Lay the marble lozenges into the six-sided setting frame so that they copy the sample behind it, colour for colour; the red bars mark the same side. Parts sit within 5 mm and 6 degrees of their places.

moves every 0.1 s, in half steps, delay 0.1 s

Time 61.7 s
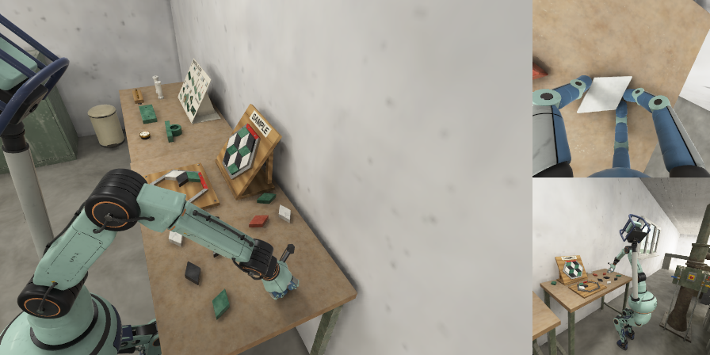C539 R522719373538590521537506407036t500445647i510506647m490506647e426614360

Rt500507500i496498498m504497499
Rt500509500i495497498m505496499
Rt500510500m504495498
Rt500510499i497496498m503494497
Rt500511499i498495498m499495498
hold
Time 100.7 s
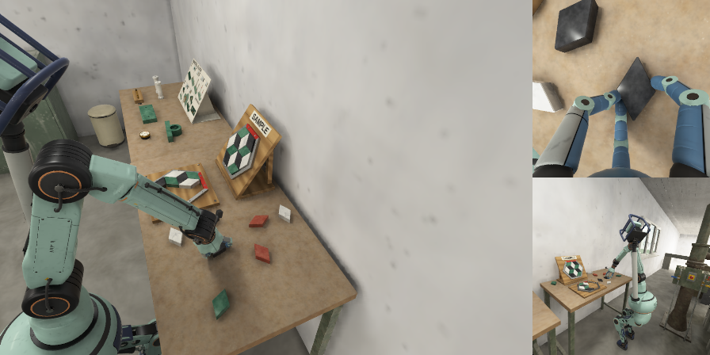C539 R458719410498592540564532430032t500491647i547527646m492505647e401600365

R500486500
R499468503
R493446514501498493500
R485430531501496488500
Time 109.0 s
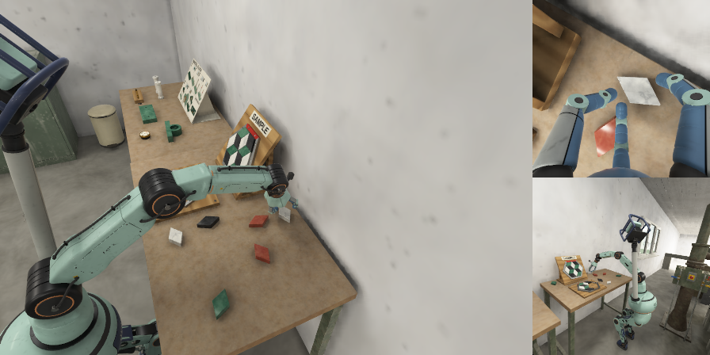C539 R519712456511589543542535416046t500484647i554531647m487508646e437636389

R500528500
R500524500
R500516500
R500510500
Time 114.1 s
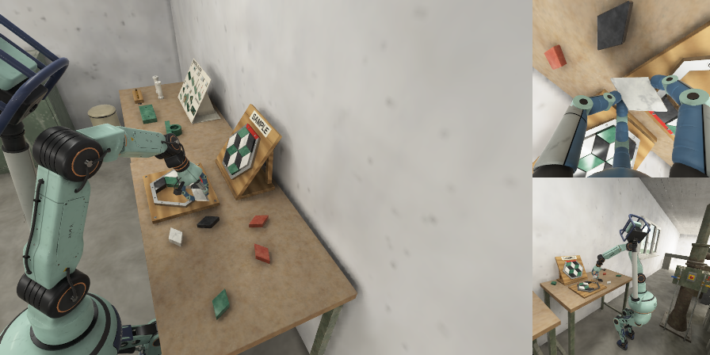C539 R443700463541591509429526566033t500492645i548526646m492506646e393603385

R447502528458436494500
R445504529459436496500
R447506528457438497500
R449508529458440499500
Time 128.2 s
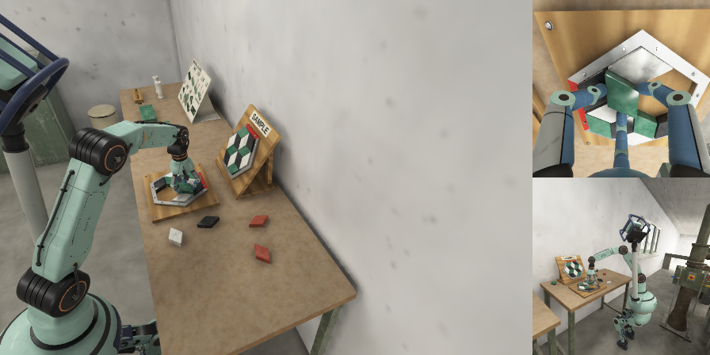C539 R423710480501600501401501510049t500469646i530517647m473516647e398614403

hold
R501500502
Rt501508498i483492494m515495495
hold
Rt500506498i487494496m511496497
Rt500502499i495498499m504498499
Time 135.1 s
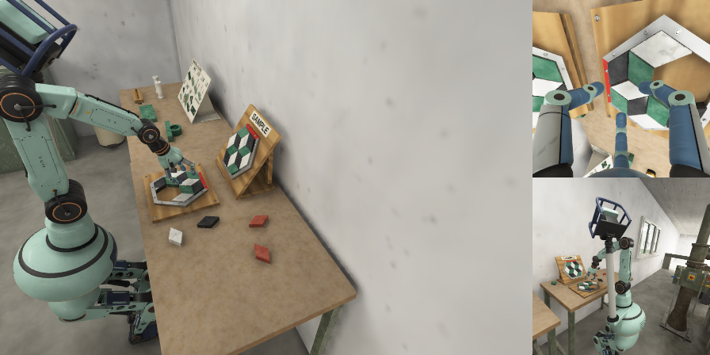C539 R421697486535591520407533515058t500464646i532518647m468519647e338593433

B500526499
B500524500
B501521500
B501518500
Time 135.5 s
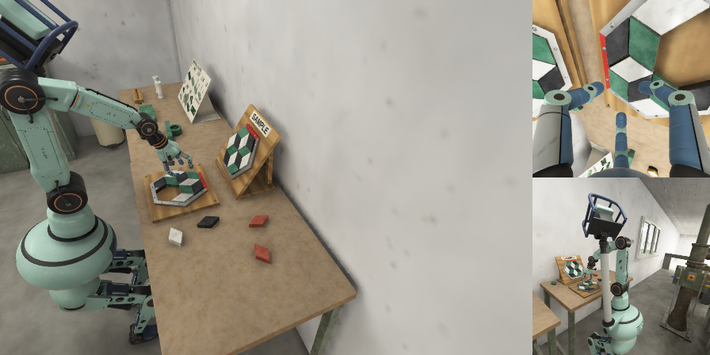C539 R416697498535591520407533515058t500464646i532518647m468519647e332593446

B500516500
B500513500
B500510500
B500507500
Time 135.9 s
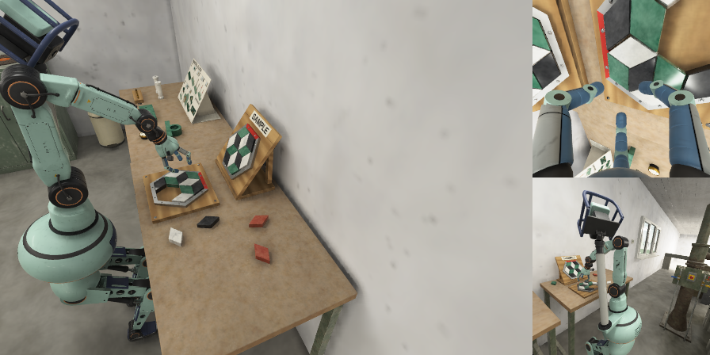C539 R413697504535591520407533515058t500464646i532518647m468519647e330593452

B500504500
hold
hold
Rt500504501i505503500m504497500
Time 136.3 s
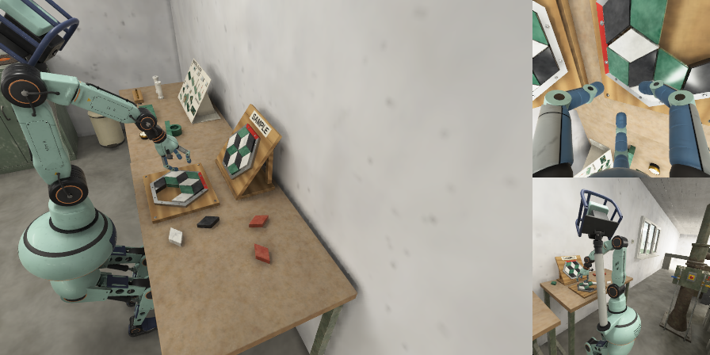C539 R413697505535591520407533515058t500464646i532518647m468519647e329593453

Rt500503502i507504501m503498501
Rt500504502i507504501m503498501
Rt500504502i507504501m503499501
Rt500505501i507504500m503499501
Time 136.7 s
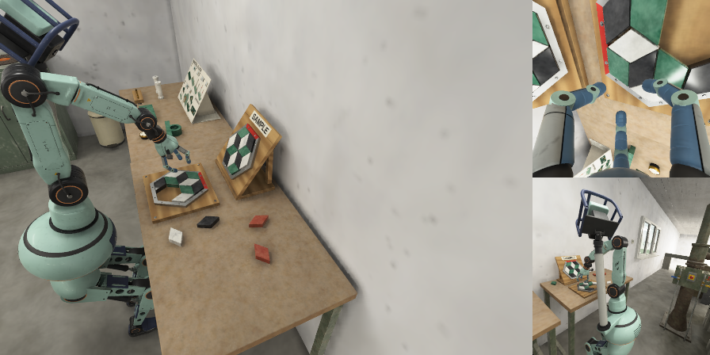C539 R413697505535591520407533515058t500467648i539522648m471517648e329593453

Rt500507500i507504500m503498501
Rt500508499i507504500m503498501
Rt500508499i507504500m504498500
Rt500508498i506504499m505497499
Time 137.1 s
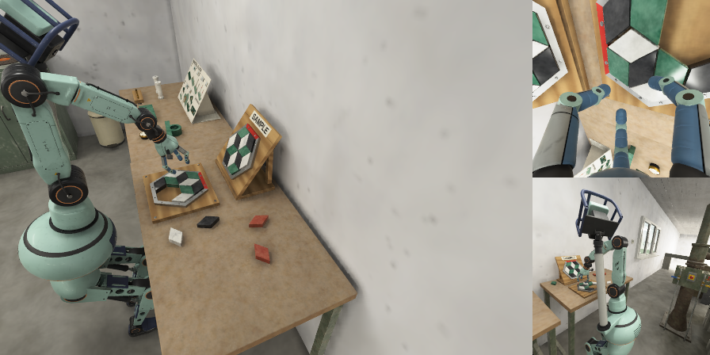C539 R413697505535591520407533515056t500475649i546526648m474515649e329593453

Rt500507498i505503498m505497499
Rt500505499i504502499m505497499
Rm505497500
R499500503i501501500m506496499
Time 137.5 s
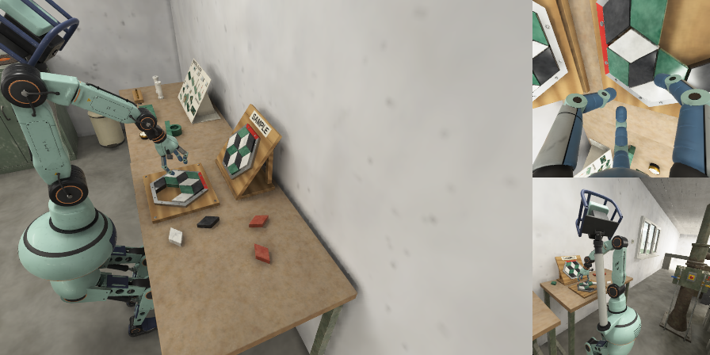C539 R413697505535591520407533515051t500484647i553530647m480512648e329593453

R500500515m506497499
R499502533
R498504564499494498500
R497504591498488495500
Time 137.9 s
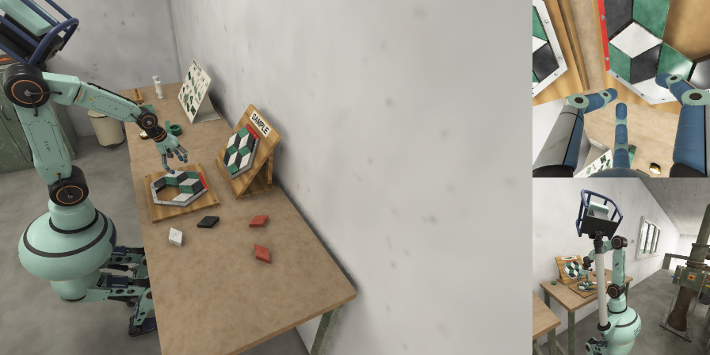C539 R413697510535591520407533514046t500485647i553531647m486508647e334593454

R495506607495486493500
R496506615493484494500
R507506619490484493500
R521506617490484493500
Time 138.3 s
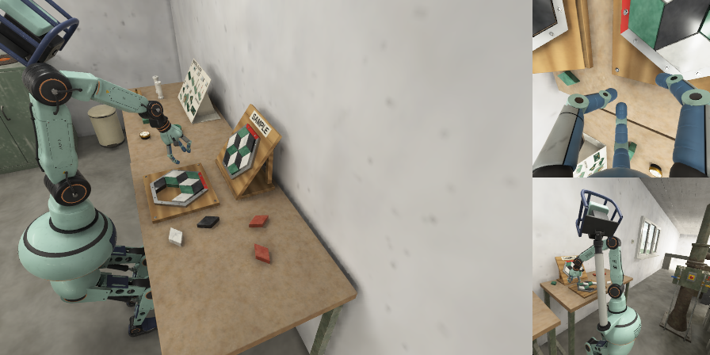C539 R412698531537591520407537504046t500485647i553531647m486508647e342595462

R543506608489484494500
R566504593486484493500
R586502576482486495500
R601500560481486496500
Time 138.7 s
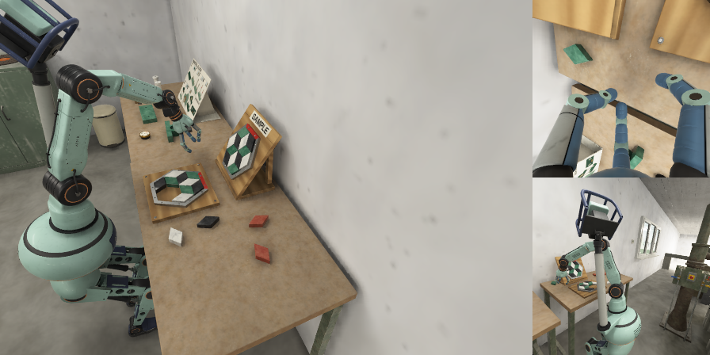C539 R422699554539591515409541489046t500485647i553531647m487508647e355603481

R607502549480486494500
R603502540480488494500
R597506536478490495500
R586512532479490496500
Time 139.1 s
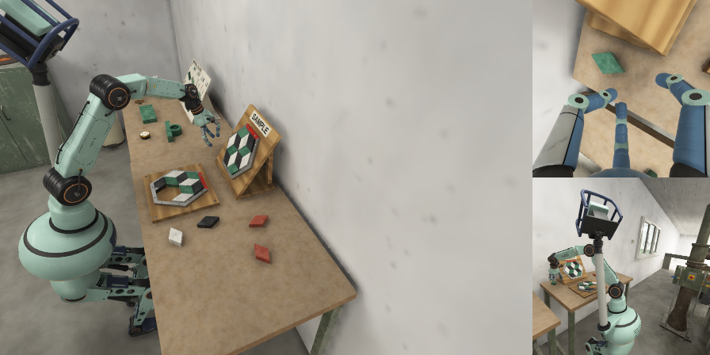C539 R446700567541591502413539472046t500485647i553531647m487508647e371622501

R570518526481492497500
R556522519483494497500
R536526512488496497500
R519528509490496498500
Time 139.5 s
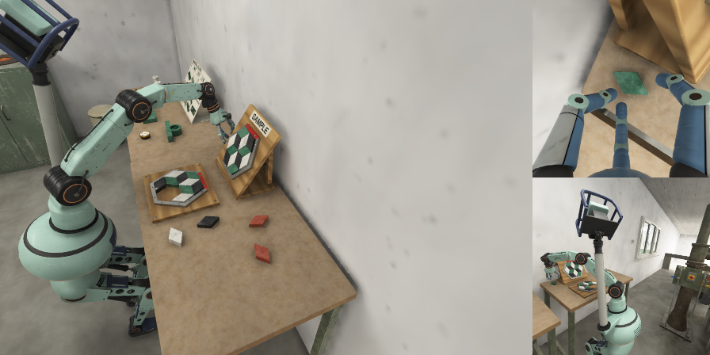C539 R460704572541591492415535461046t500485647i553531647m487508647e379639511

R509520505
R503512501497500499500
hold
hold
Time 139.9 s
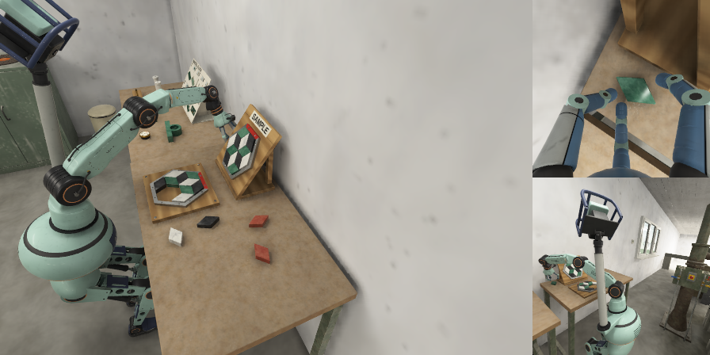C539 R462708572542590489415534459046t500485647i553531647m487508647e380643513

hold
hold
hold
R504516505500502500500
R506532508500504500500
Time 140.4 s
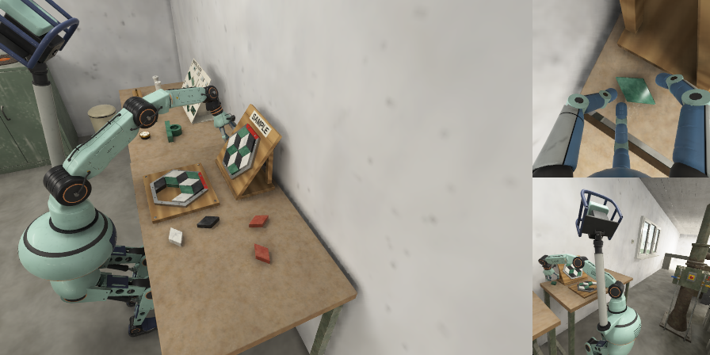C539 R462709572542590488415534460046t500485647i553531647m487508647e380644514

R505538507499504498500
R503534501
R500526500
R500522500
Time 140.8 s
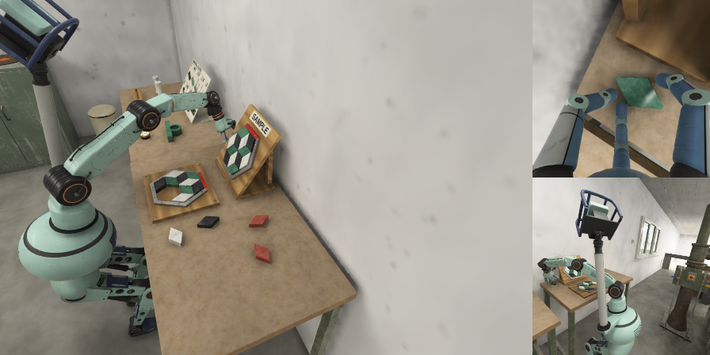C539 R463716573543590487415535461046t500485647i553531647m487508647e381647515

R500516500
R500510500
R500504500
R500502500
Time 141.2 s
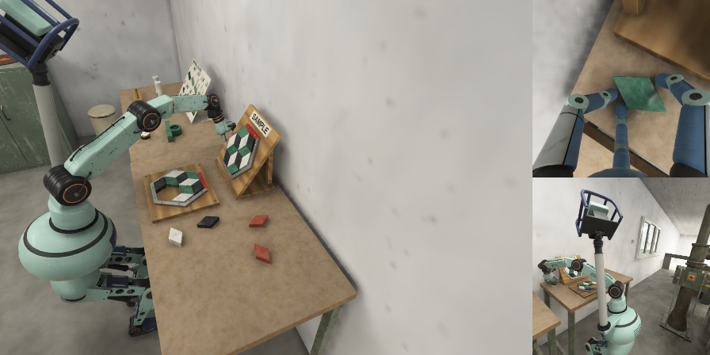C539 R463719573543590487415535461046t500485647i553531647m487508647e381648515

Rm500499500
hold
Rt500505500i492495500
Rm504498500
Ri492495500
Rt500502500i493496500m504498500
